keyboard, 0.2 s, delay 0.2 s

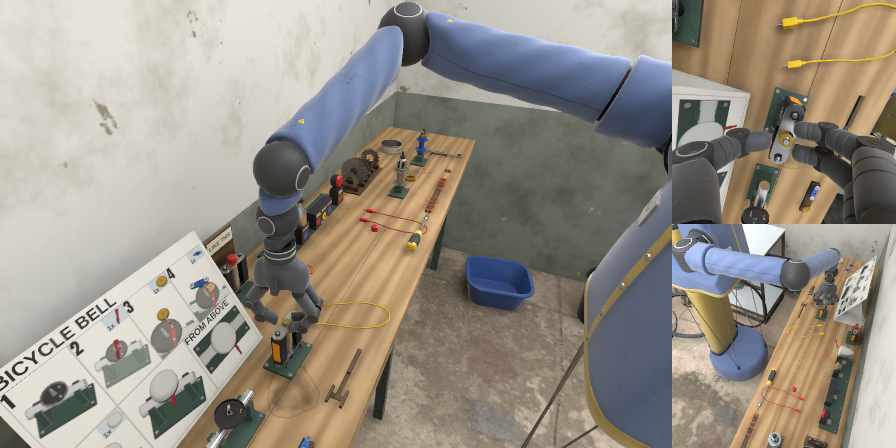R -96 627 589, 0 100 -1, 98 0 -18, 24, tips 0 -26 158, 15 20 160, -15 20 160. Base. Camera 736, 1 54 84, 100 -2 0

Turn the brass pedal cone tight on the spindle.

> x6 thumb 0 2 -1 middle 0 1 0
